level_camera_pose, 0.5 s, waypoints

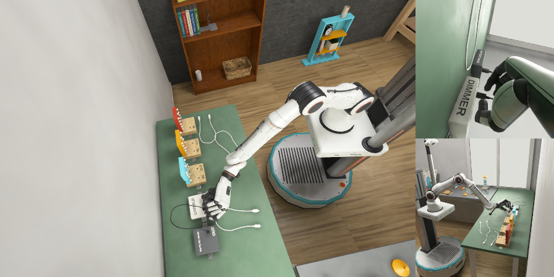R -142 981 176, -86 41 -31, 27 -15 -95, 13, tips 24 43 154, 25 91 156, 9 64 97, -14 57 86, -31 57 77. Base. Camera 1818, -10 86 50, 99 12 0
R465745294414541469527485405013t500500500i500500500m500500500r500500500l500500500 B500500500

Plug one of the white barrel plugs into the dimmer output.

R487735300429561466524476406012m499498508r500500508l501499507
